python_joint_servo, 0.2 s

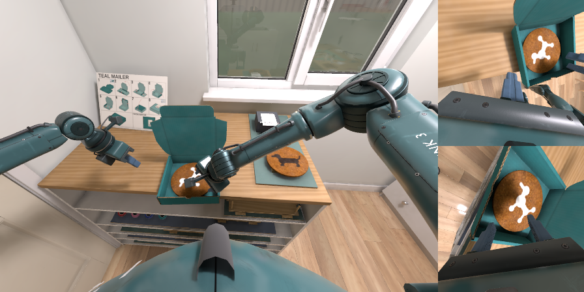R joints 97 9 -127 102 54 -39 -17, 453 46 929, 37 32 -87, 63 60 49, 68. L joints 61 66 -67 104 85 -69 9, 479 285 998, 21 -29 -93, -44 -88 18, 0. Torso joints 488. Base. Camera 113 -2 1421, 73 -1 -68, -1 -100 0
right.servo_j([1.698, 0.153, -2.223, 1.776, 0.937, -0.679, -0.288])
right.gripper.move(0.068)
left.servo_j([1.069, 1.151, -1.172, 1.811, 1.485, -1.204, 0.165])
left.gripper.move(0.000)
torso.move(0.488)
base.move(0.000, 0.000, 0.000)

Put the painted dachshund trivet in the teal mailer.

right.servo_j([1.741, 0.170, -2.208, 1.814, 0.980, -0.696, -0.300])
left.servo_j([1.065, 1.148, -1.175, 1.807, 1.482, -1.199, 0.163])
torso.move(0.489)
